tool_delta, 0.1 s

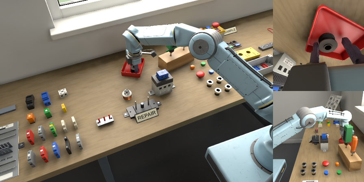R -43 700 836, 0 100 0, -38 0 93, 57. Base. Camera 727, -4 71 70, 100 6 0

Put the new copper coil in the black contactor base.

R500498496500500500500 B500500500
